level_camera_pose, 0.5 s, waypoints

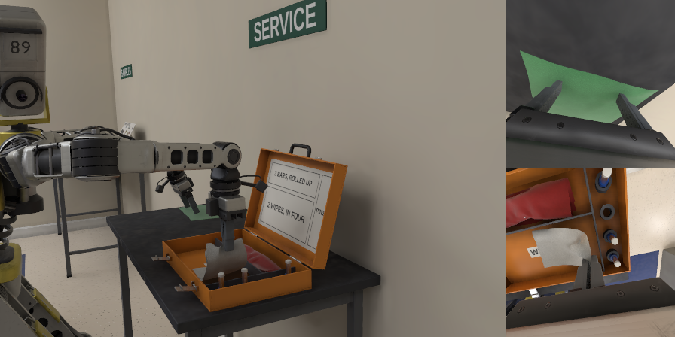R -67 340 1037, 1 100 0, 43 -1 -90, 3. L -253 427 1778, 34 93 16, -44 0 90, 101. Base. Camera 450, 0 16 99, 100 3 0
R483585509501600500543499410003 L437607694534593516456500590101 B500500500

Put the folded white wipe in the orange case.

R476595527501600500534500406000
